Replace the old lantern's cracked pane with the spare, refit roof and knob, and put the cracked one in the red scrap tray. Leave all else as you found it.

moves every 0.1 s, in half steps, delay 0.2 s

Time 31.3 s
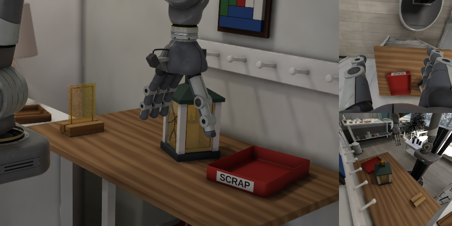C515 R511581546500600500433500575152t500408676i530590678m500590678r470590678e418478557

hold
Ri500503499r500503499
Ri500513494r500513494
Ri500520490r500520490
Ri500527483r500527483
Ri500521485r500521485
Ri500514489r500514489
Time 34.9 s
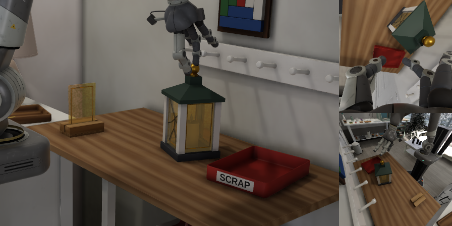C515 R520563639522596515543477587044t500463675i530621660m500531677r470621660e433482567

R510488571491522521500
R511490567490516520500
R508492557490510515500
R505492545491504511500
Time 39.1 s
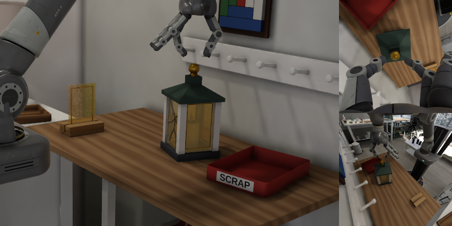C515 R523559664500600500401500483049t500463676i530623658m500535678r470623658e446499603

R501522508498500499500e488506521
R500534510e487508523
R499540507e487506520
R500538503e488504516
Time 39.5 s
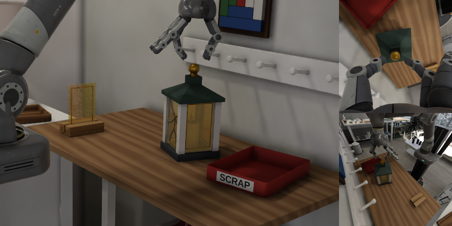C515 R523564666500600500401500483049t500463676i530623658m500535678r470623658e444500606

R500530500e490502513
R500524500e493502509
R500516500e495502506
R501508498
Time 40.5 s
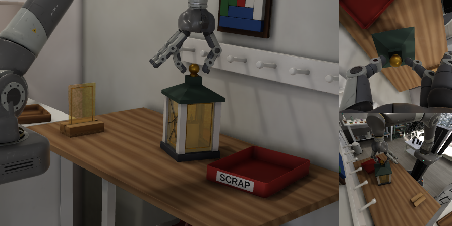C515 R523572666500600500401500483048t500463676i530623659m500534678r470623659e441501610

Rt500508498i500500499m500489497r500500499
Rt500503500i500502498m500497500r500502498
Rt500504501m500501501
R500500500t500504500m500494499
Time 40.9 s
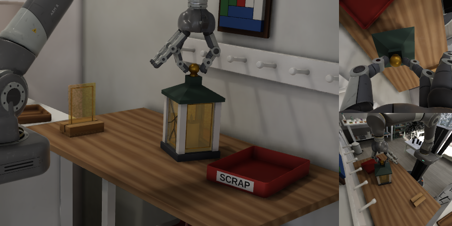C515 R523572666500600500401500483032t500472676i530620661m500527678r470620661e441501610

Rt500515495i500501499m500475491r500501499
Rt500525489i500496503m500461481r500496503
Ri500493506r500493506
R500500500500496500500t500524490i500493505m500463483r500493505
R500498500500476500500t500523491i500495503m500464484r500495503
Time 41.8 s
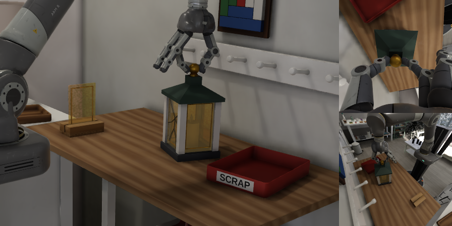C515 R523572666500600500412500453027t500474675i530609670m500524677r470609670e442500608

R498498499500444500500i500495502r500495502
R498500499500464500500
R500500500500480500500t500521492i500497502m500467486r500497502
Ri500495502r500495502
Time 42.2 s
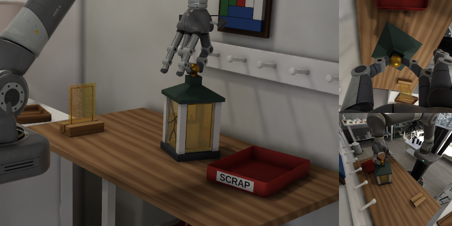C515 R523572666500600500439500421027t500474675i530601674m500524677r470601674e444500607

R498500499500498500500
Ri500498501m500468486r500498501
Ri500498501m500468487r500498501
hold
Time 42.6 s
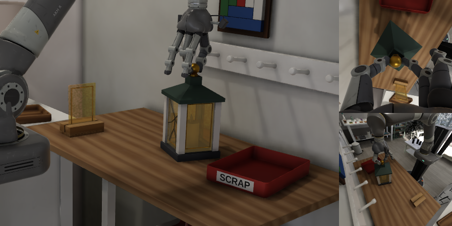C515 R523572666500600500442500418027t500474675i530595676m500524677r470595676e444500606

hold
R500500500500468500500
R500500500500434500500t500520492m500469487
R498500499500414500500t500520493m500470488
R498500499500404500500t500519493
R498500499499400502500
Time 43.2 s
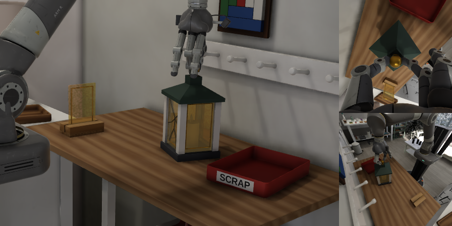C515 R523572666501600500482500402027t500474675i530595676m500524677r470595676e445499605

R498500499499400502500
R500500497500400500500
R500500497500400500500
R500500497499400502500
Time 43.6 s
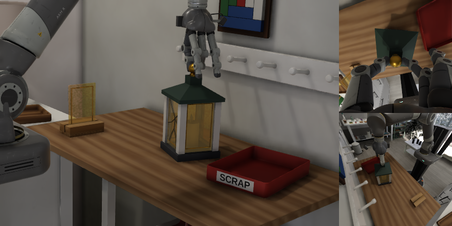C515 R523572666501600500556499417027t500474675i530595676m500524677r470595676e447499602

R501500498499400502500
R501500498500400500500
R500500497500400500500
R501500498499400502500e516502482
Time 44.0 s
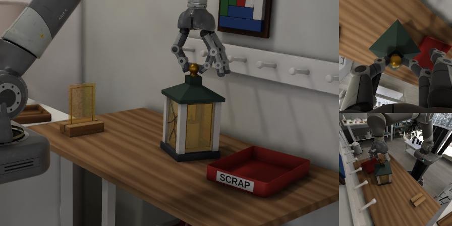C515 R523572666501600500598499481027t500474675i530595676m500524677r470595676e450499599

R501500498499400502500
R501500498500400500500
R501500498500400500500
R501500498499402502500m500471488
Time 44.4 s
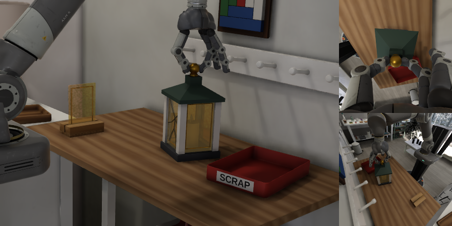C515 R522572666501600500583499556027t500474675i530595676m500524677r470595676e453499596

R501500498499402502500
R503500500500400500500
R503500500500400500500
R503500500499400502500
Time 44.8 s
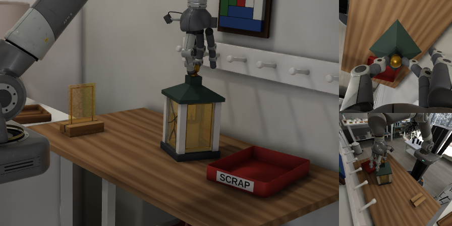C515 R522572666501600500521500598028t500474675i530595676m500524677r470595676e455500594

R503500500499400502500
R502500501500400500500
R502500501500400500500
R502500501500400500500
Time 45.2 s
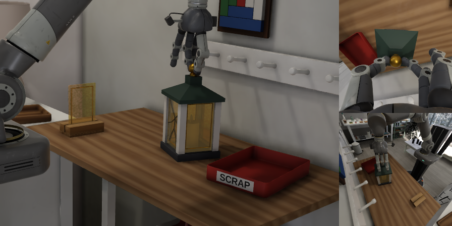C515 R523572666500600500446500584028t500474675i530595676m500524677r470595676e458500591

R502500501500400500500
R500500500498400499500e514508488
R500500500498408499500
R500500500500422500500
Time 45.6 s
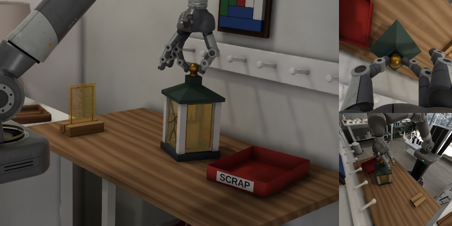C515 R523572666500600500401501513028t500474675i530595676m500524677r470595676e460502589

R500500500500450500500
hold
hold
R500500500500508500500t500516495m500475491
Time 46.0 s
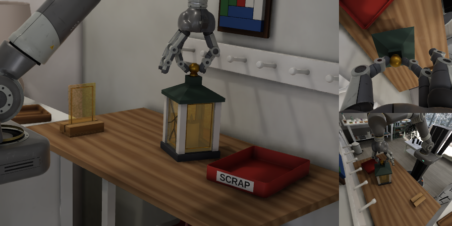C515 R523572666500600500402500482028t500474675i530595676m500524677r470595676e462502588

R500500500500512500500t500507498m500489497
R500500500500516500500t500499500m500501500
R500500500500522500500t500498500m500502500
R499500502500542500500t500497500m500502500
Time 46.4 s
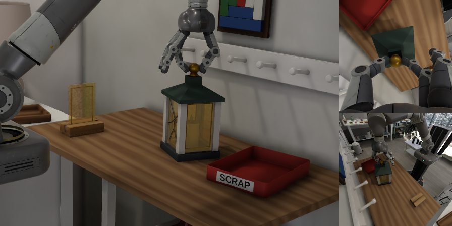C515 R523572666500600500400500493031t500472676i530595676m500526678r470595676e461502589

R499500502500564500500t500497500m500502500
R500500500500580500500
R501500498501592498500i500504498r500504498
R500498500501598498500t500499500i500516491m500501500r500516491
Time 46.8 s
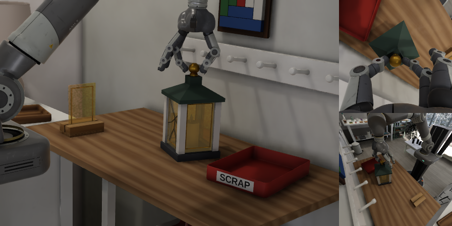C515 R523572666500600500410500544036t500469676i530595676m500528678r470595676e460502590

R498498499500598500500t500499500i500517491m500501500r500517491
R498500499500598500500t500499500i500516490m500501500r500516490
R500500500500598500500t500499500i500514490m500501500r500514490
R499500502500596500500i500510492r500510492
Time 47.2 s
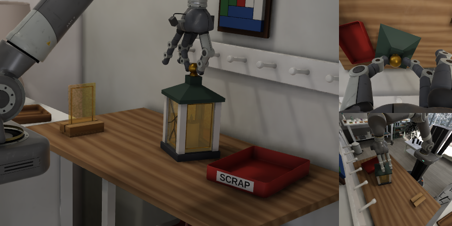C515 R523572666500600500466500594038t500468676i530614666m500529678r470614666e457500592

R500500500500596500500t500499500i500508493r500508493
R500500500500598500500e493496505
R500498500500598500500i500505496r500505496
R501500498500596500500r500503497
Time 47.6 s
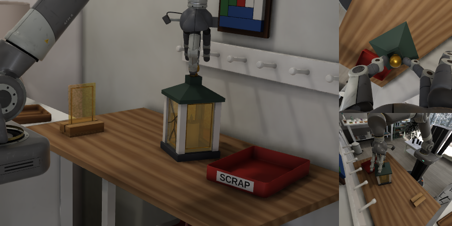C515 R522572666500600500531500595039t500468676i530620661m500530678r470620661e455500594

R500500500501596498500i500504496r500504496
R497500500501598498500i500501499r500502498
R498500499500598500500
R501500498500596500500
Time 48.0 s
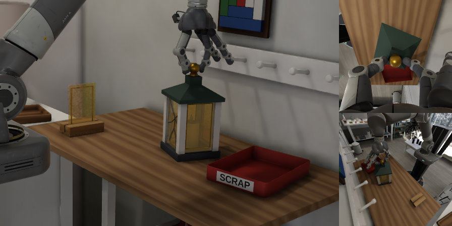C515 R522571666501600500588500547039t500468676i530625657m500530678r470624657e452499596

R500500500500596500500
R500500500500598500500
R500500500500598500500
R499500502501598498500
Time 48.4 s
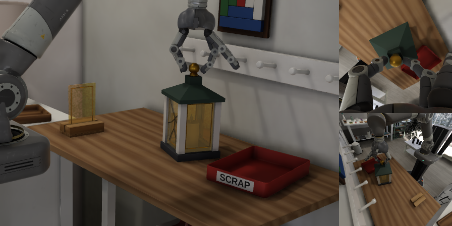C515 R523572666500600499593500464039t500468676i530625657m500530678r470625656e450499599

R500500500501600498500
R498500499500600500500e494502508
R500500500500600500500
R501500498500602500500
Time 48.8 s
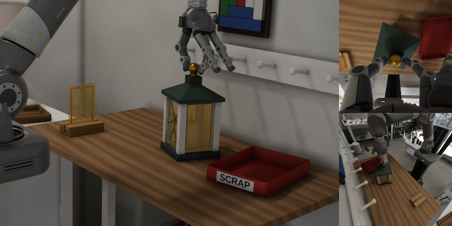C515 R522572666500600500541500409039t500468676i530625657m500530678r470625656e447499602

R499500502500602500500
R499500502500602500500
R500500500500602500500
R501500498500602500500
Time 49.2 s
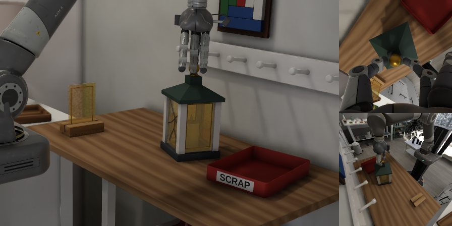C515 R522572666500600500473500404039t500468676i530625657m500530678r470625656e445499605

R500500500498602499500
R500500500498600499500
R500500500500588500500
R500500500500570500500
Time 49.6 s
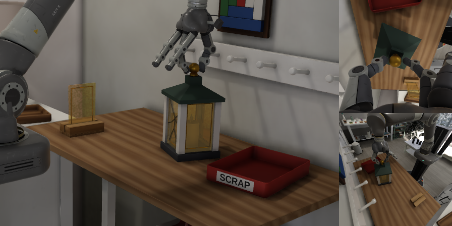C515 R522572666500600500409500459039t500468676i530625657m500530678r470625656e442500609

R500500500500538500500
hold
hold
R500500500500492500500t500505500m500496500
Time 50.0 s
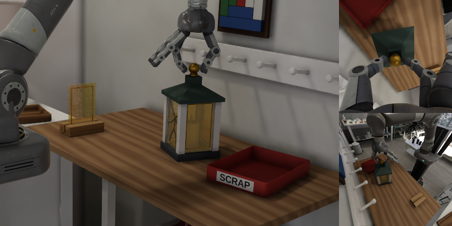C515 R522572666500600500401500483039t500468676i530625657m500530678r470625656e441501610

R500500500500486500500
R500498500500484500500m500496500
R500498497500480500500t500501500m500499500
R500500500500460500500t500507498i500497502m500490497r500497503
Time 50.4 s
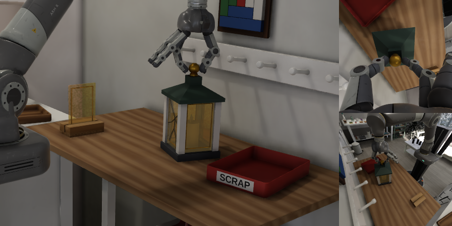C515 R522572666500600500403500474032t500471676i530625657m500526678r470625656e441501610

R499500502500436500500t500516494i500494505m500476491r500493506
R500500500500416500500t500525490i500493506m500464483r500493506
R500498500500402500500i500492506m500466484r500492506e514494478
R500498500500398500500i500492506m500467485r500492506
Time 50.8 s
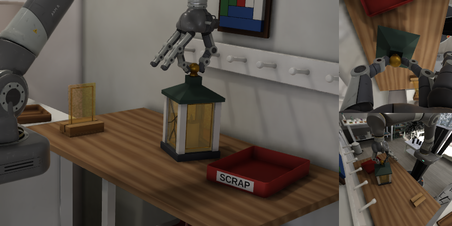C515 R522572666500600499432500427027t500473675i530619662m500523677r470619662e443500608

R500498500500398500500t500522492i500492506m500468486r500492506
R500498500500398500500t500521492i500492505m500469486r500492505
R498498499500398500500i500492505m500469487r500492505
R498498499500398500500t500520493i500492505m500470487r500492505
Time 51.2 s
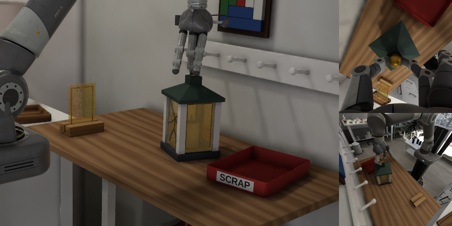C515 R523572666500600499495499400027t500474675i530610668m500523677r470610668e446499604

R499498502502398501500i500492505r500492505
R499498502500400503500i500493504m500471488r500493504
R497498500500402500500t500519493
R497498500500402500500m500472488
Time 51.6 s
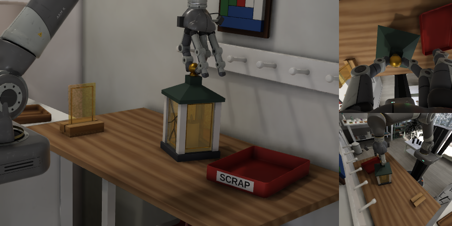C515 R523572666500600500568500426027t500474675i530600674m500524677r470601674e448499601

R498498499500402500500t500518494i500498501m500472489r500498501
R500498500499402502500
R498498499499402502500t500517494m500474489
R497498500500404500500i500499500m500474490r500499500
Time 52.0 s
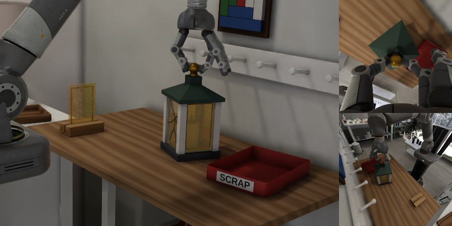C515 R523572666501600499600499494027t500474675i530598675m500524677r470598675e450499599

R497498500502404501500t500516494m500475490
R497498500499402502500i500499500r500499500
R499498502499402502500t500515495i500498501r500498501e518504486
R497498500499402502500
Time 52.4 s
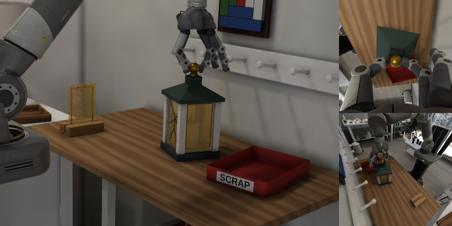C515 R523572666501600500577500564027t500474675i530596676m500524677r470597676e452499596

R498498499499402502500m500476491
R497498500500402500500r500499500
R497498500500404500500
R498498499499402502500
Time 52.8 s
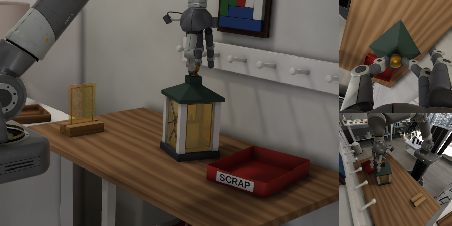C515 R523572666501600500511500599027t500473675i530595677m500524677r470595676e455499593

R497498500499402502500
R498498499500404500500t500515495m500478492
R498498499500402500500
R498498499498402499500
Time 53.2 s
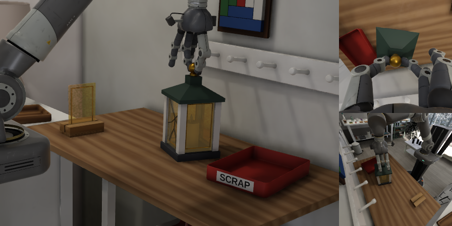C515 R523571666500600500433500574027t500473675i530595677m500524677r470594676e458500591

R497498500498402499500t500514495
R498498499499404502500
R498498499499414502500m500479492
R500498500500428500500
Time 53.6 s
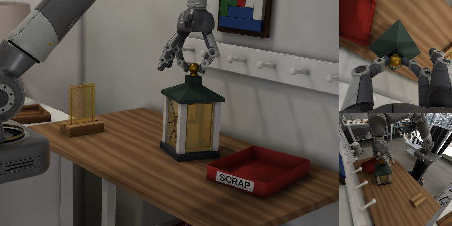C515 R522571666500600500400500509027t500473676i530595677m500523677r470595676e460501589

R500498500500458500500
Re505504494
hold
hold
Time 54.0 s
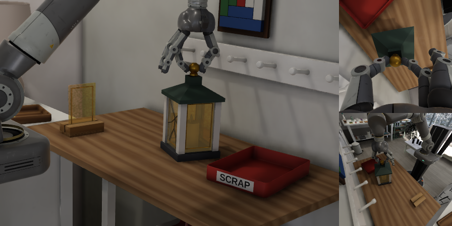C515 R522571666500600500402500482027t500473676i530595677m500523677r470595676e462502588

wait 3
R498496499
hold
hold
R500496500501506498500t500508498m500489497
R500496500501512498500t500499500m500499500
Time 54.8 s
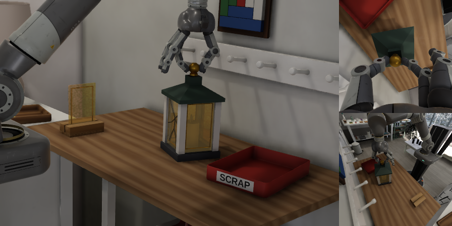C515 R522571666500600500402500483027t500473676i530595677m500523677r470595676e462502588

R498498499500516500500t500498500m500501500
R500498500500520500500t500498500m500502500
R500498500500540500500t500497500m500503500
R500500500500564500500
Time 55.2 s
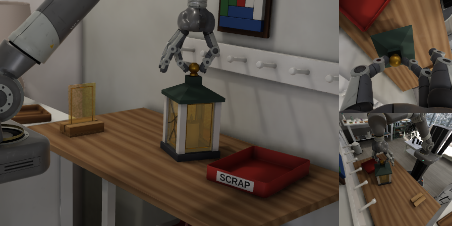C515 R523571666500600500400500499033t500470676i530595677m500526678r470595676e461502588

R500500500500582500500
R500500500500594500500i500512493m500502500r500512494
R498500499500596500500i500517491m500502500r500520489
R500500500500598500500i500523486m500502500r500520488
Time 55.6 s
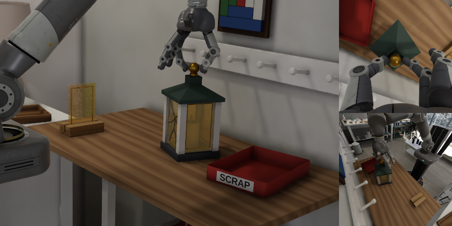C515 R522571666500600500415500553037t500468676i530597675m500528678r470597675e459501590

R500500500500598500500i500517488r500516489
R500500500500596500500i500510492r500511491
R498500499500596500500i500505496r500508494
R501500498500598500500
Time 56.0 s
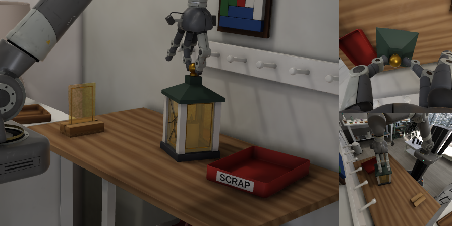C515 R522571666500600500474500597039t500468676i530618663m500530678r470620661e456500593

R500500500500598500500i500505496e493500505
R500498500500598500500i500503497r500501499
R500498500501598498500i500502498
R500498500500596497500i500503497
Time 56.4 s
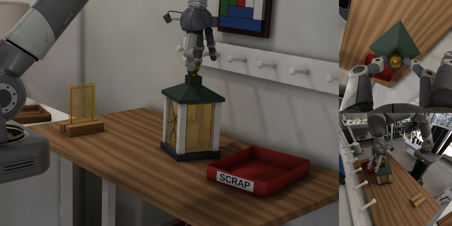C515 R523571666500600500557500582039t500468676i530622659m500530678r470624657e455500595

R498500499500596500500
R500502500500598500500
R500500500500598500500
R499500502500596500500
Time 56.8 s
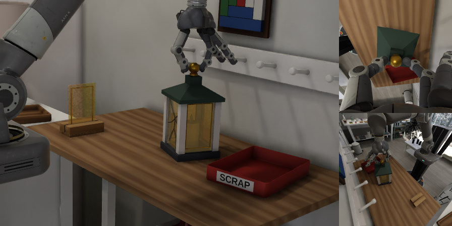C515 R522571666500600499598500521039t500468676i530622659m500530678r470625657e452499597

R500500500501596498500
R500500500501598498500
R500498500500598500500
R500500500500596500500
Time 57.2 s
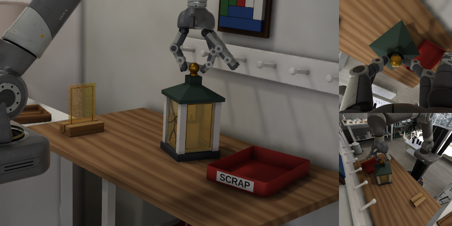C515 R522571666501600500590499456039t500468676i530622659m500530678r470625657e449499600

R500502500500598500500
R500500500500600500500e492500507
R500500500501600498500
R501500498501602498500
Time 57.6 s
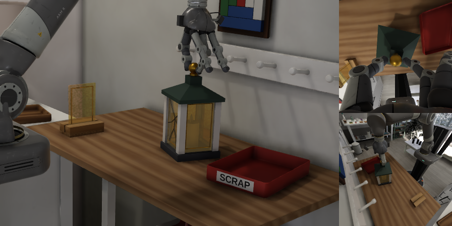C515 R522571666500600500524500403039t500468676i530622659m500530678r470625657e447499602

R498498499500602500500
R500500500500602500500
R500502500500602500500
R500500500500602500500
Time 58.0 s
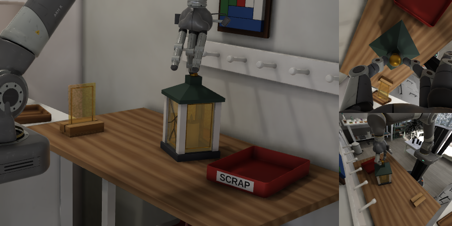C515 R523571666500600500447500415039t500468676i530622659m500530678r470625657e444499605

R500498500500600500500
R500500500500588500500
R500500500500572500500
R500500500500542500500
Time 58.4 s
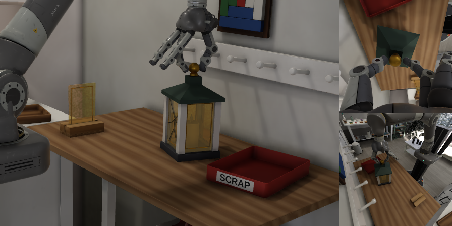C515 R522571666500600500404500471039t500468676i530622659m500530678r470625657e442500609

hold
hold
hold
hold
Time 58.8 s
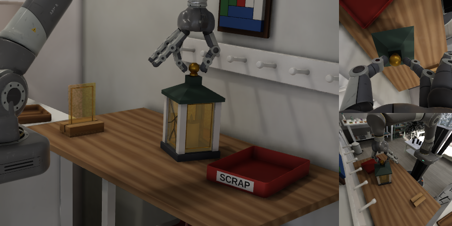C515 R522571666500600500402500482039t500468676i530622659m500530678r470625657e441500610

hold
R500502497
hold
R500500500
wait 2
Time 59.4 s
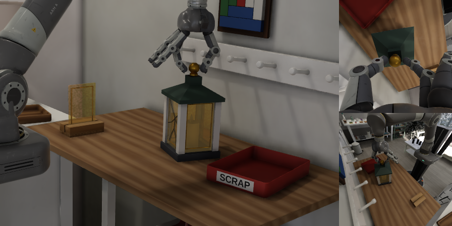C515 R522571666500600500402500482039t500468676i530622659m500530678r470625657e441500610

R500500500500494500500t500506500i500503498m500495500
R500500500500488500500
R500500500500486500500m500495500
R500500500500480500500t500503499i500501499m500497499r500499501
R498500499500458500500t500510496i500495504m500486495r500495505
